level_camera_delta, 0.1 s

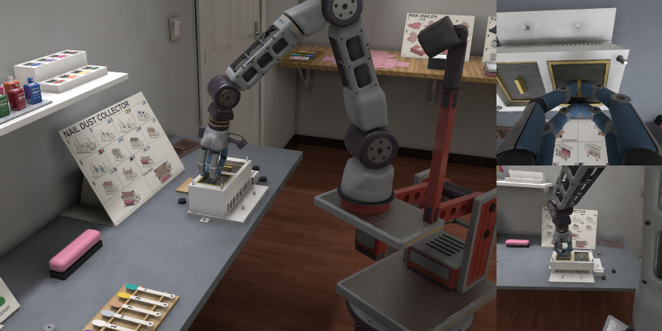R -109 637 1391, -17 98 8, -34 1 -94, 1, tips 18 -8 146, 18 9 146, -18 6 146, -18 -5 146. Base. Camera 1530, 0 40 92, 100 0 0

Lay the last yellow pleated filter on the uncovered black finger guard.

R500505501500500500499t500509496i500488495m500489495r500512494 B500500500
